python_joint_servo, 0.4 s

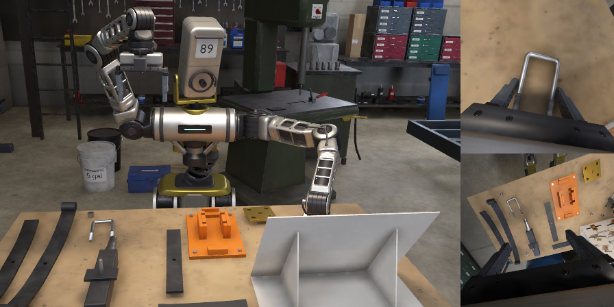R joints 161 17 -132 69 -27 108 -144, 376 -146 461, 0 0 -100, 0 100 0, 110. L joints 97 48 -120 74 -82 95 -8, 435 395 15, -40 24 -88, 53 85 0, 75. Torso joints 389. Base. Camera 1590 1 720, -94 8 -33, 7 100 3
right.servo_j([2.813, 0.305, -2.296, 1.210, -0.469, 1.894, -2.505])
right.gripper.move(0.110)
left.servo_j([1.686, 0.830, -2.094, 1.292, -1.433, 1.656, -0.146])
left.gripper.move(0.075)
torso.move(0.389)
base.move(0.000, 0.000, 0.000)

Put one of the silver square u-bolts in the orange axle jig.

right.servo_j([2.817, 0.308, -2.296, 1.216, -0.469, 1.891, -2.503])
left.servo_j([1.737, 0.860, -2.090, 1.359, -1.438, 1.661, -0.144])
left.gripper.move(0.065)
